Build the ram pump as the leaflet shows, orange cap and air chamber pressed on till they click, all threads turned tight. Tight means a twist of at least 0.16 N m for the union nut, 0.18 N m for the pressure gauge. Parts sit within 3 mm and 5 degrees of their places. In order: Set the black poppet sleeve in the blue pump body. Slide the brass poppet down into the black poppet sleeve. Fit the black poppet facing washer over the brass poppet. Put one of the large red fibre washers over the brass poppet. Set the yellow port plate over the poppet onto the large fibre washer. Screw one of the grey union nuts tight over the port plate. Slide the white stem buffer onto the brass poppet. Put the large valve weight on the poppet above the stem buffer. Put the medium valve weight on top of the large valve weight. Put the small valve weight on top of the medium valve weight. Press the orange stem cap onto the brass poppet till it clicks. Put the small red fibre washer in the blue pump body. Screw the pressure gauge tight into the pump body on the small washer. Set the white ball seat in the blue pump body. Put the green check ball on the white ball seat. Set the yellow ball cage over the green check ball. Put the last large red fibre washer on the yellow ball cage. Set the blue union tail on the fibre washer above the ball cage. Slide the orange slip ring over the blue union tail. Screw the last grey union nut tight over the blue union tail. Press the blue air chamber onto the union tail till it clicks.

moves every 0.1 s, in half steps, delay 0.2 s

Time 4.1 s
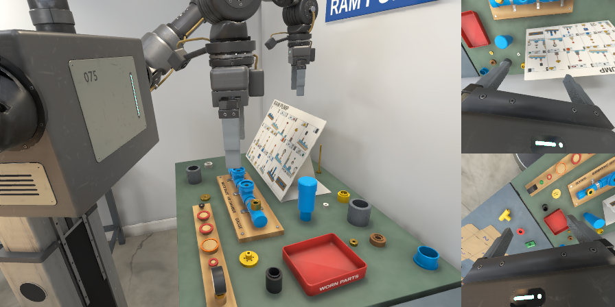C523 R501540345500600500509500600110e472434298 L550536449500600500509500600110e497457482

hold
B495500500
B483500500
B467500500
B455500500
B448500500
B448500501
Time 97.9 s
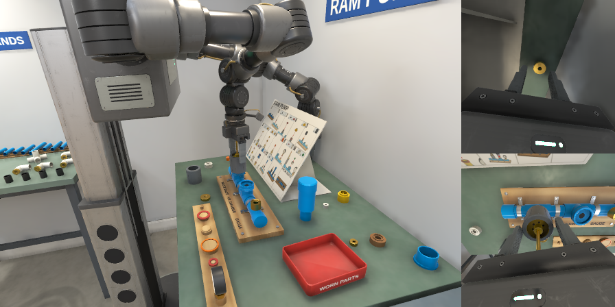C523 R501592455500600500551500414067e534493415 L576618509500600500598500522043e525514519

R500500498500384500500e500500500
R500498500500386500500e500502500
R500500500500386502500
R498500500500386502500
R498500500500384500500e500502498
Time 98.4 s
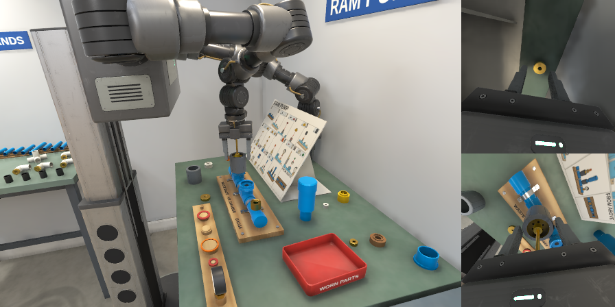C523 R501592455500600500600500498067e534494414 L576618509500600500598500522043e525514519

R500500500500384500500
R500500500500386500500e500500498 Le500500498
R500500500500402500486e501512496
R500500500500478500500
R500502498500560500500
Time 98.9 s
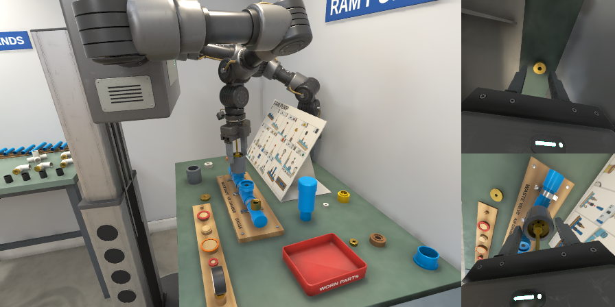C523 R501592455500600500554500584067e534493415 L576617509500600500598500522043e525514519

R502500498500606500500
R500500498500618500500
R500500498500620500496e501518494
R499500496500620500500e500498500
R499500496500620500500
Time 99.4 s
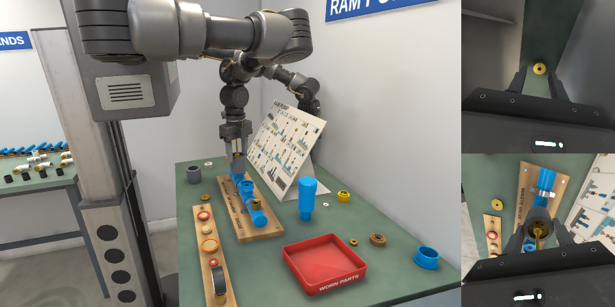C523 R501592456500600500583500555057e535499412 L576618509500600500598500522043e525514519

R499500496500618500500e500510498
R499500496500618500500e499492504
R497502496500618500500
R497502496500618500500
R497502496498618500500e499494504
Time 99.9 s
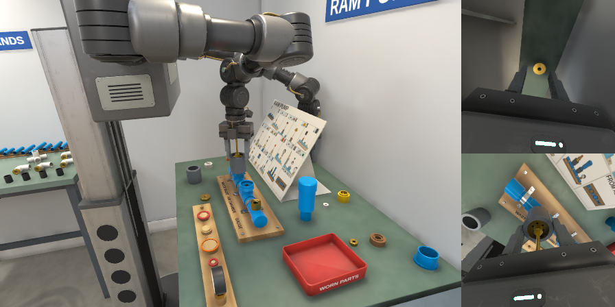C523 R501592456500600500589500455057e535499412 L576618509500600500598500522043e525514519

R497502496498620500500
R497502496500618500500e500502500
R496502499500616500500e500502500
R496502499500618502500e499492504
R496502499500620502500
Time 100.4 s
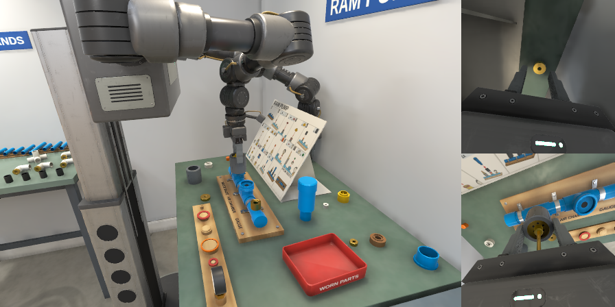C523 R501592455500600500506500400057e535499412 L576618509500600500598500522043e525514519

R496502499500618500500e500512498
R496502501500618500500e502500498
R498502500500618502500
R498502500500618500500e500502500
R498502500500618500500e499492504
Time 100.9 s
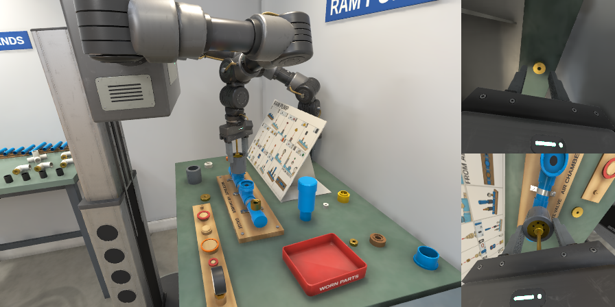C523 R501593455500600500417500444057e535499412 L577617509500600500598500522043e525514519

R498502500500618500500
R498502500500610500500e501510496
R500502500500570500500
R500502500500528500500
hold
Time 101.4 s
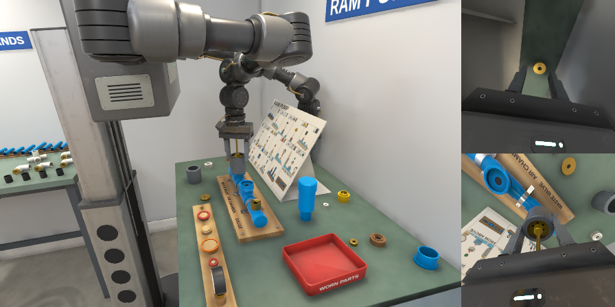C523 R501593455500600500410500543057e535500412 L576618509500600500598500522043e525514518

hold
R500502500500454500510
R500500500500406500500
R500500500500382500500
R500500500500380500500e497476509
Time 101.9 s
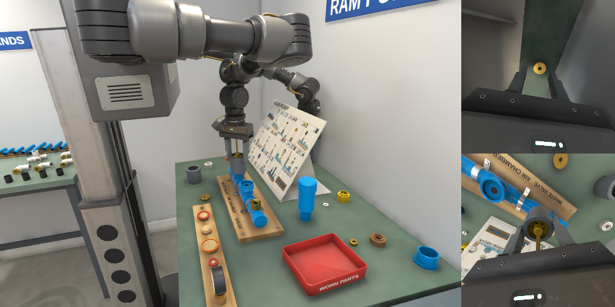C523 R501593455500600500411500545057e535500412 L576617509500600500598500522043e525514519

R500500500500382500500
R500498500500384500500e497472509
R498500500500384500500e499490504
R500500500500384500500e500500500
R500500500500384500500
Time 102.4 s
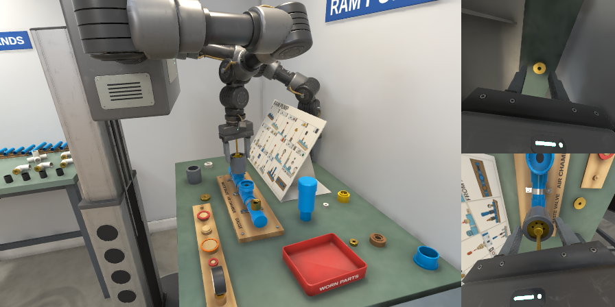C523 R501593455500600500416500445067e534494414 L576618509500600500598500522043e525514518

R500498500500382500500e500496500
R500498500500382500500e500504500
R500500500500384500500
R500500500500384500500e500498498
R500498500500384500500e501506496
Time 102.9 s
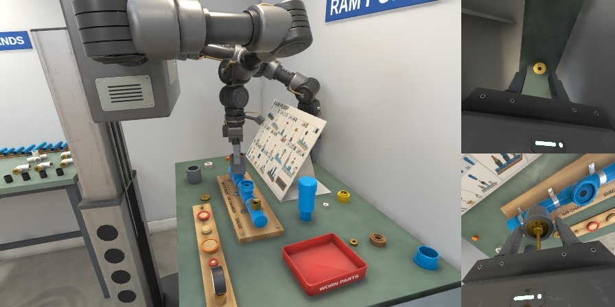C523 R501593455500600500505500400067e534494414 L576618509500600500598500522043e525514519

R500500498500384500500
R500500498500384500500e500500500
R500498500500382500500e500498500
R498500500500384500500
R498500500500382500500e498500502
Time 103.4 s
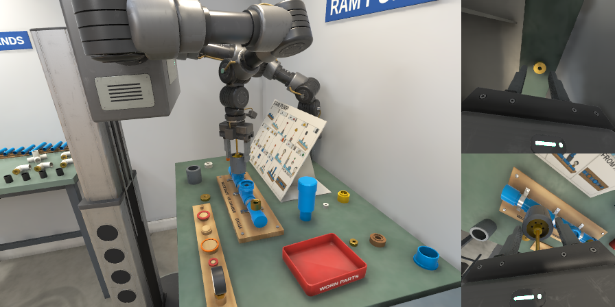C523 R501592455500600500589500454067e534494414 L576618509500600500598500522043e525514518

R500500500500382500500e501508496
R500498500500382500500
R500500500500384500500e500498500
R500500500500382500500e500502500
R500500500500400500487
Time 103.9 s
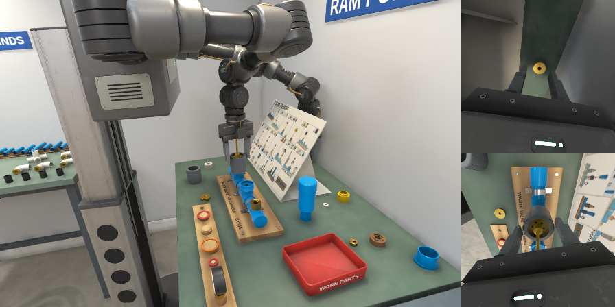C523 R501592455500600500585500553067e534494414 L576617509500600500598500522043e525514518

R500498500500474500500
R500500498500560500500
R500500498500608500500
R500500498500618500500
R500500498500620500500
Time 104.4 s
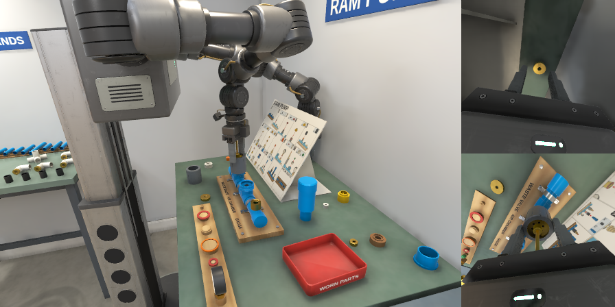C523 R501592455500600500555500583057e535494414 L576618509500600500598500522043e525514519

R500500498500618500495
R500500498500618500500e501504496
R500500498500618500500e500496500
R498500498500616500500
R498500498500618500500e500494502
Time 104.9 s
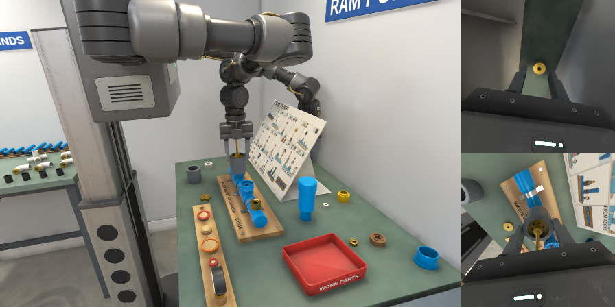C523 R501592455500600500600500494057e535499412 L576618509500600500598500522043e525514519

R498500498500618500500e500492502
R498500498500616500500
R498500498500618500500e502500498
R498500498500618500500e500492502
R498500498500618500500
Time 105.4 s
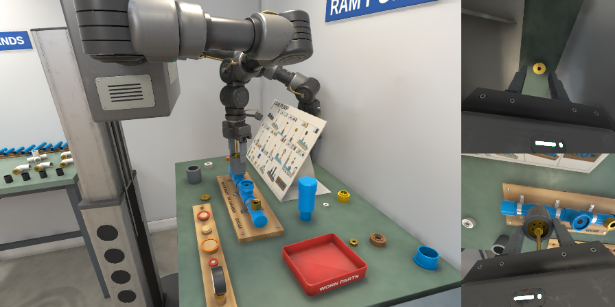C523 R501592455500600500545500411057e535499412 L577618509500600500598500522043e525514519

R498500498500618500500e501508496
R498500498500618500500e500498500
R498500498500618500500e498500502
R498502498500616500500e500502500
R498502500500618500500e499494504
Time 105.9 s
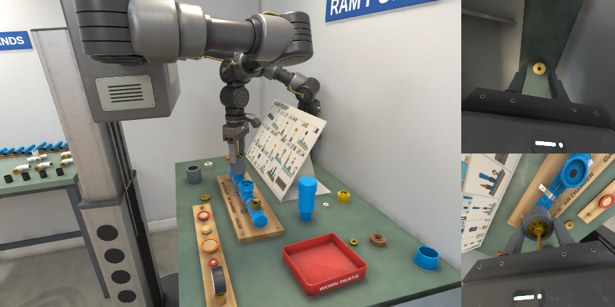C523 R501593455500600500445500416057e535499412 L577618509500600500598500522043e525514519

R498502500500618500500
R498502500500618500500
R498502500500618500500e501512496
R498502500500610500500e499492504
R500502500500570500500
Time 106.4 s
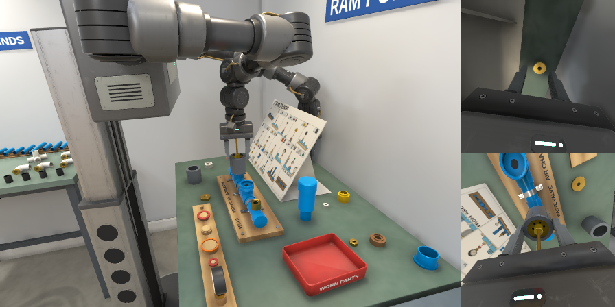C523 R501593455500600500400500505057e535500412 L576618509500600500598500522043e525514518

R500500500500530500500
hold
hold
hold
R500500500500454500510
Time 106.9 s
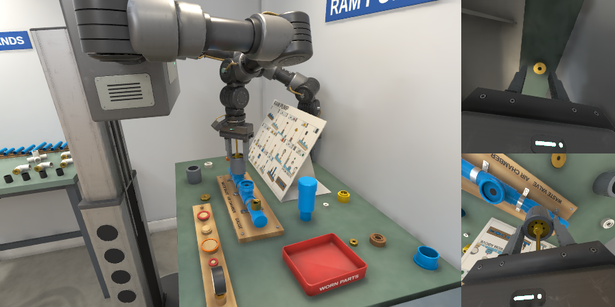C523 R501593455500600500416500555057e535499412 L576618509500600500598500522043e525514518

R500500500500408500500e496478513
R500500500500386500500
R498500500500384500500
R498500500500382500500
R500500498500384500500e498496502
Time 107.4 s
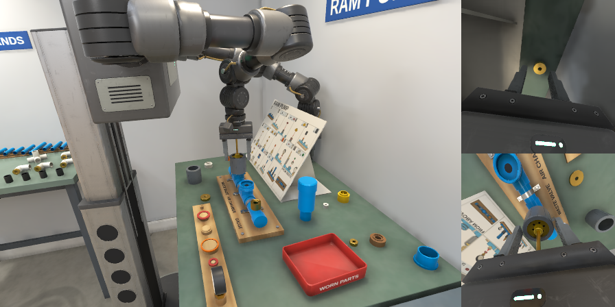C523 R501593455500600500400500496067e535496413 L576618509500600500598500522043e525514519

R500498500500384500500
R500500500500384500500
R500500500500384500500e500504500
R500500500500384500500
R500500500500384500500
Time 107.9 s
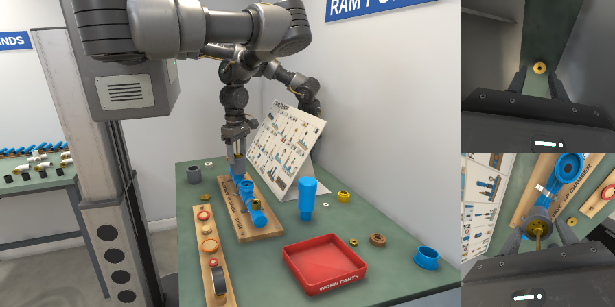C523 R501593455500600500453500412067e534493415 L576618509500600500598500522043e525514518

R500498500500384500500e501506496
R500498498500384500500
R500500498500384500500
R500500500500384500500e500502500
R500500500500384500500
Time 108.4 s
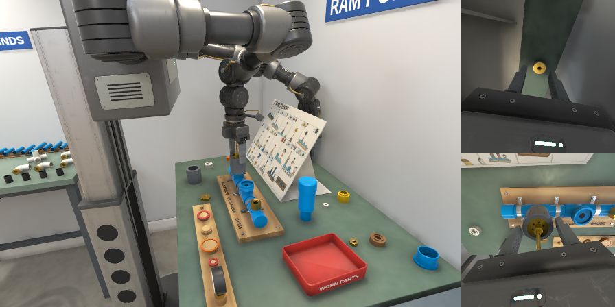C523 R501593455500600500552500414067e534494414 L576617509500600500598500522043e525514518

R500500500500384500500
R500498500500384500500e500502500
R498500500500384502500
R500500498500384502500
R502498500500384500500e501504496
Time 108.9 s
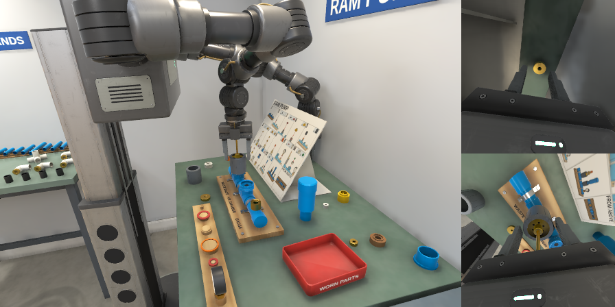C523 R501593455500600500600500501067e534493415 L576618509500600500598500522043e525514519

R500500500500384500500
R498500500500384500500
R500500500500398500485e498496502
R500500500500472500500
R500500500500554500500
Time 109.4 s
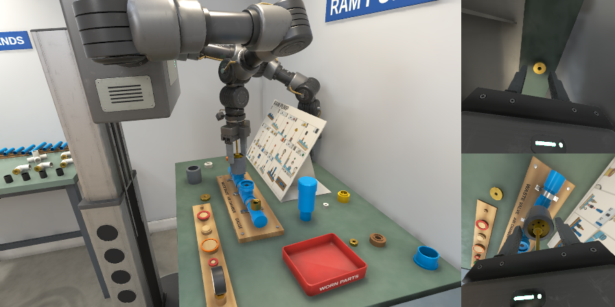C523 R501593455500600500551500586067e534493415 L576618509500600500598500522043e525514519

R500500498500600500500
R500500498500610500500
R500500498500608500494
R500500498500608500500
R500500498500608500500e500498500
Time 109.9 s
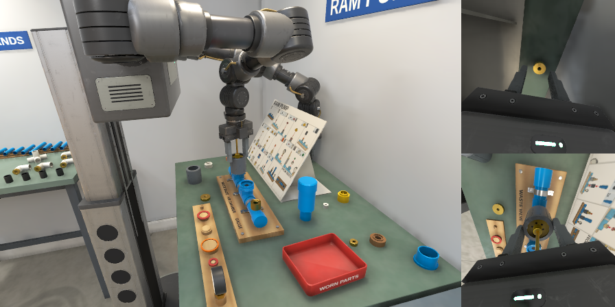C523 R501593455500600500589500546057e535497413 L576618509500600500598500522043e525514519

R500500498500608500500
R500500498500608500500e500506498
R498500498500608500500e500510498
R498500498500608500500e500490502
R498500498500608500500
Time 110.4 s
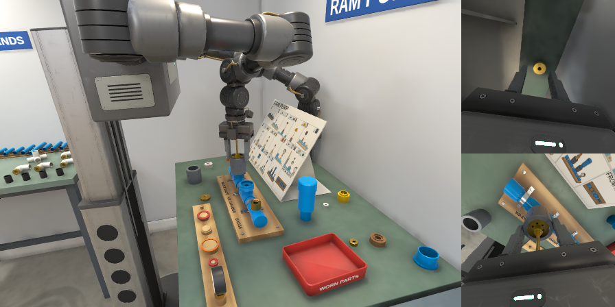C523 R501593455500600500589500454057e535500412 L576618509500600500598500522043e525514518

R498500498500608500500
R498500498500610500500e499494504
R498500498500608500500
R498500498500608500500e500502500
R498500498500608500500e500510498
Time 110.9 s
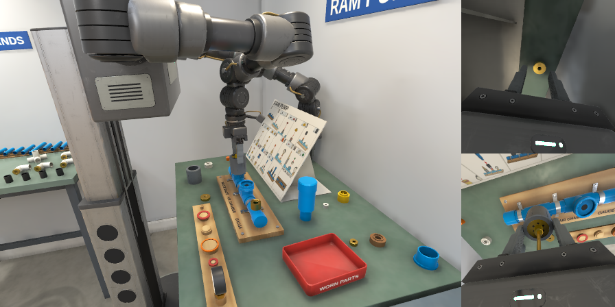C523 R501593455500600500512500401057e535500412 L576618509500600500598500522043e525514518

R498500498500608500500e500492502
R498500498500608500500
R498500498500606500500e500508498
R498500500500600500500e499494504
R498500500500590500500e499484506
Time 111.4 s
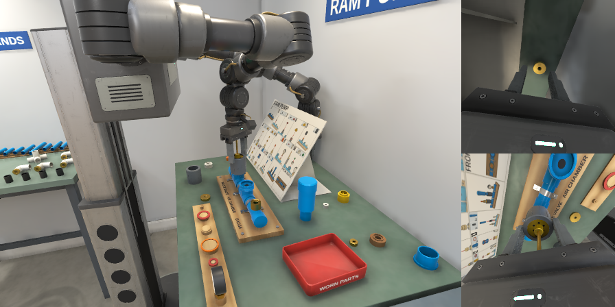C523 R501593455500600500426500432057e535499412 L576618509500600500598500522043e525514519

R498500500500574500500
R498500500500560500500
R498500500500550500500
R498500500500540500500
R498500500500528500500
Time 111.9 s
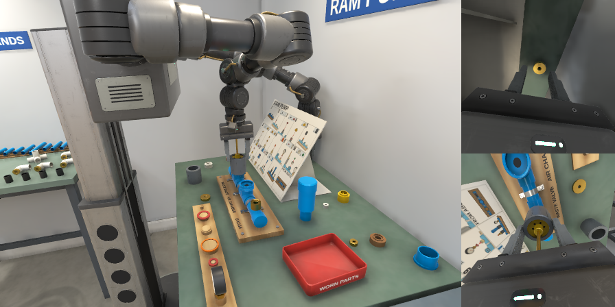C523 R501593455500600500400500494057e535499412 L576618509500600500598500522043e525514519

R498500500500520500500
hold
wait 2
R498500500500504500514
hold
hold
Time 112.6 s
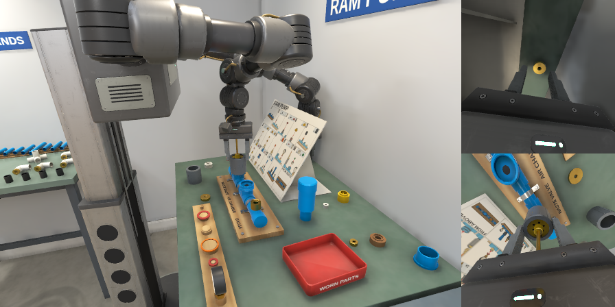C523 R501593455500600500401500512057e535501412 L576618509500600500598500522043e525514519

hold
hold
hold
R502490500e502484500
R500472500e501456506
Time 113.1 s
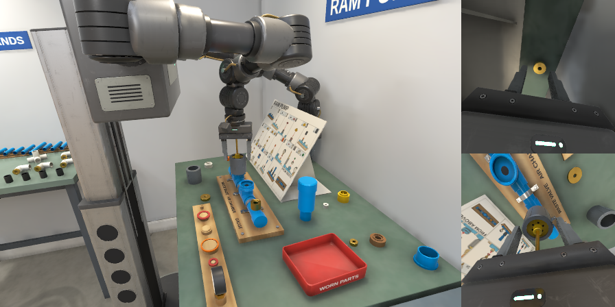C523 R501593455500600500401500513071e535501412 L576618509500600500598500522043e525514519

R500448498e501432506 Le498500500
R498428498e502428500
R500418500e505430491
R500420500e501430492
R505436491500498500462e502434486
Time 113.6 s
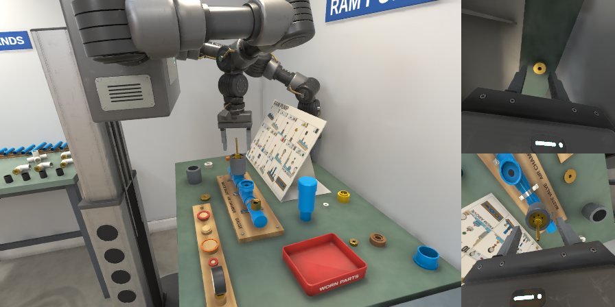C523 R501581455500600500401500513071e535489413 L576618509500600500598500522043e525514519

R511458480e505452477
R524480460500494500500
R543492437500486500500
R563498422500476500500
R574504418500470500500
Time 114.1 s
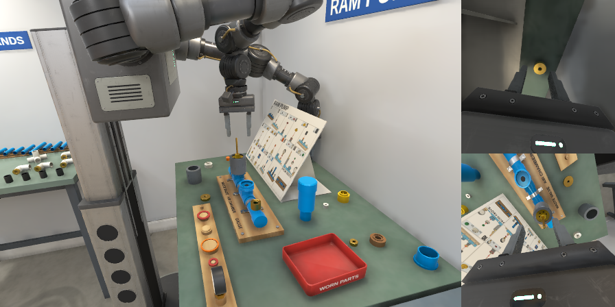C523 R504569450500600500400500510048e537476407 L576618509500600500598500522043e525514519

R580508425500468502500
R585510432498468500500
R591514444498466500500e510498420
R594518451500466500500
R599522459500464500500
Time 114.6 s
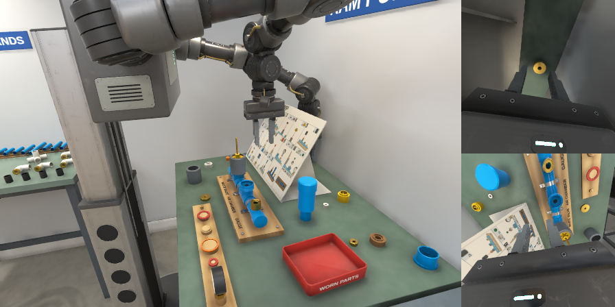C523 R524571430500600500401500483033e543476381 L576617509500600500598500522043e525514519

R600526467500464498500
R602530476500466498500
R601536485500466498500
R596546495500468498500e503524518
R591556502500468498500
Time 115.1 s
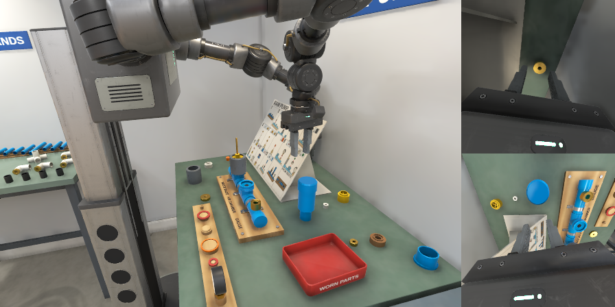C523 R550577421499600500411499454033e544478368 L576617509500600500598500522043e525514519

R576568507502474498500
R552582508502482500500
R529590508500490500500
R511592504500494498500
R501588504
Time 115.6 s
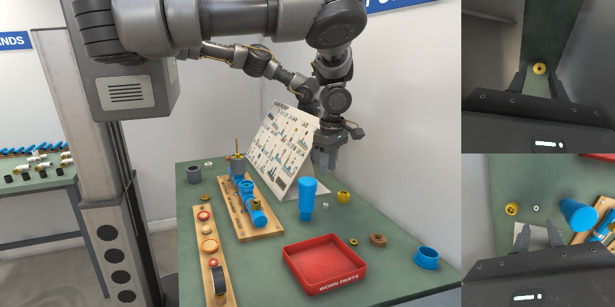C523 R569594421499600500423499436033e545489374 L576618509500600500598500522043e525514519

R496580503
R496568503e491546520
R498552502e492538515
R500532502e493528505
R498514502
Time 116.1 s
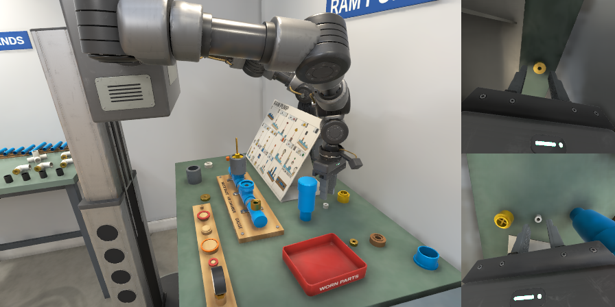C523 R569615421500600500424500435033e544505381 L576617509500600500598500522043e525514519

hold
hold
hold
R500514500
R500526498
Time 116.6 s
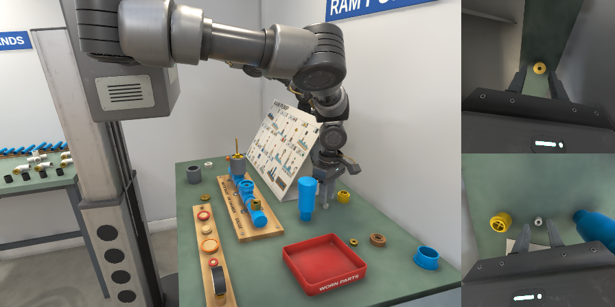C523 R569618422500600500424500435033e543509382 L576617509500600500598500522043e525514519

R498532498
R500524500
R500514500
hold
R500500500
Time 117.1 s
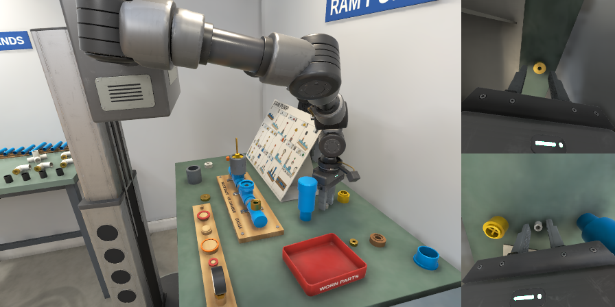C523 R569624422500600500424500435033e541513383 L576618509500600500598500522043e525514519

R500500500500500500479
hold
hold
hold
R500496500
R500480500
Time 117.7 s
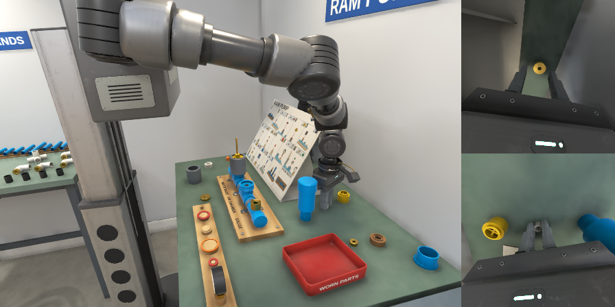C523 R569624422500600500424500435015e541514384 L576618509500600500598500522043e525514519

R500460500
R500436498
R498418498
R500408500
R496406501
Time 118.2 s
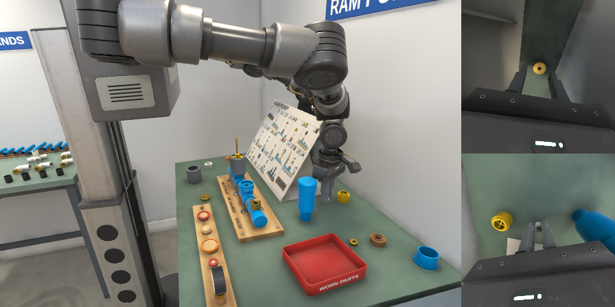C523 R569614421501600500424501435015e543508381 L576618509500600500598500522043e525514519

R484406498e504422475
R467406495
R442414493
R422424494
R407438500500502502500
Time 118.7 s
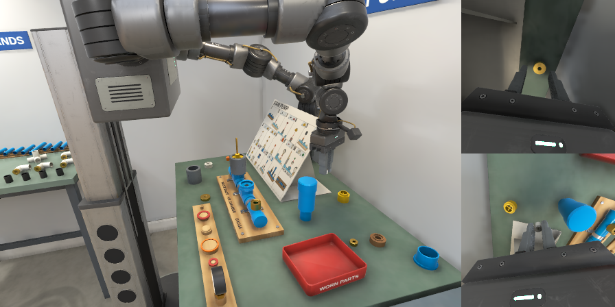C523 R565590421501600500424501435015e545489374 L576618509500600500598500522043e525514519

R400446509
R397454518
R399458526e495466531
R398464536
R399468544498502502500
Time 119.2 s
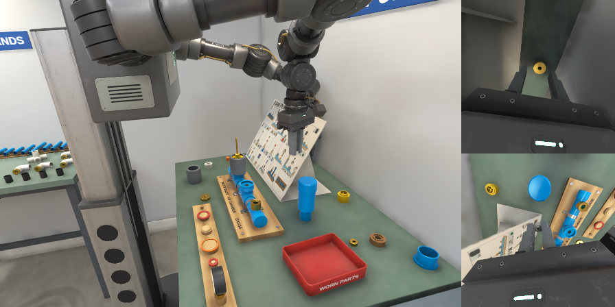C523 R541575423501600501424501435015e544478368 L576617509500600500598500522043e525514519

R401472554
R406474561
R413478568
R418482575
R427488578
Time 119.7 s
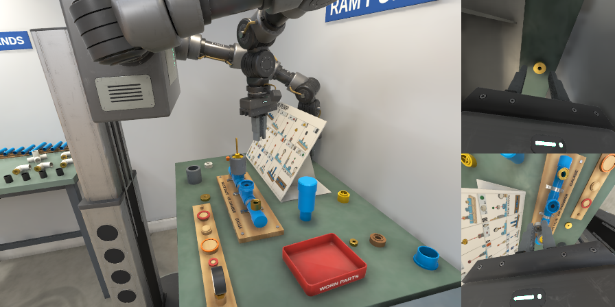C523 R516567436500600500423500436015e542472385 L576618509500600500598500522043e525514519

R439492576e464494593
R457500561502502500500
R474506542
R489506520
hold
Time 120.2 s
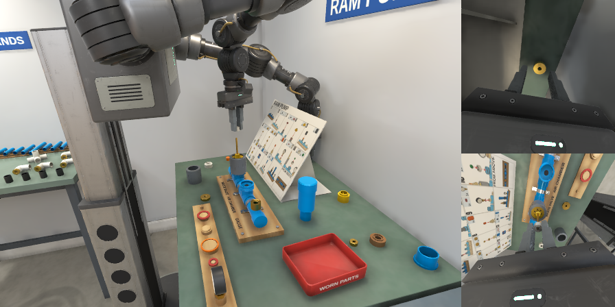C523 R501565454500600500423500437015e535471409 L576618509500600500598500522043e525514519

hold
hold
hold
R502512498
R503526493
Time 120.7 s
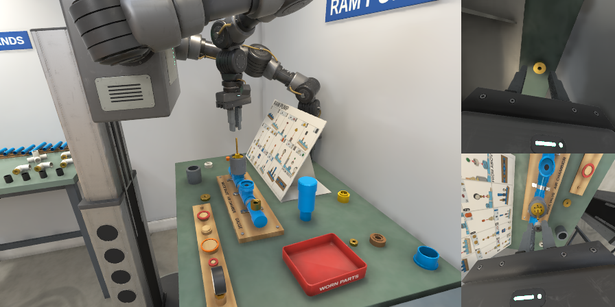C523 R500566456500600500423500437015e534472411 L576618509500600500598500522043e525514519

R501526494
R502518498
R500516500
R498518500
R498526500
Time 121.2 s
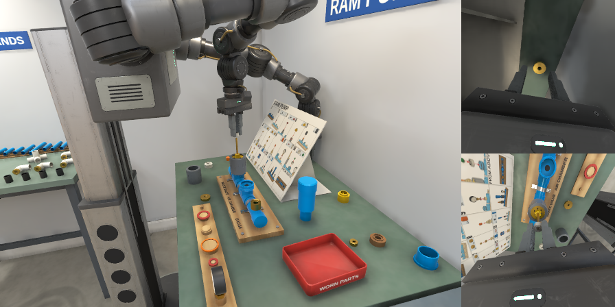C523 R501571455500600500423500437015e535475411 L576618509500600500598500522043e525514519

R500536500
R500550500
R500558500500500500500
R500552500
R500536500
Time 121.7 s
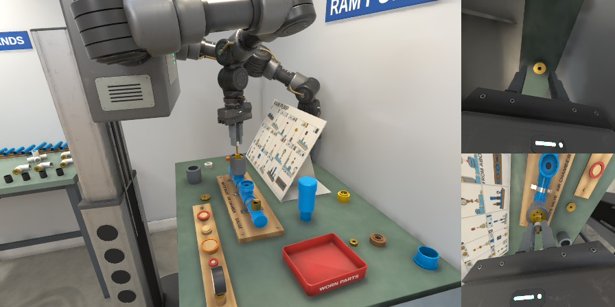C523 R501580455500600500423500437015e535482413 L576618509500600500598500522043e525514519

R500518500
hold
hold
hold
R500500500500500500514
hold
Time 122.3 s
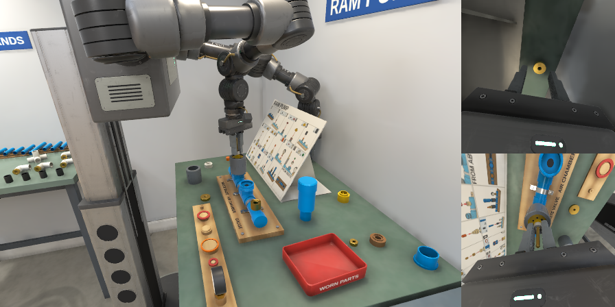C523 R501587455500600500423500437015e535489414 L576618509500600500598500522043e525514519

hold
hold
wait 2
R500488500
R500470500e496468503
R499446496
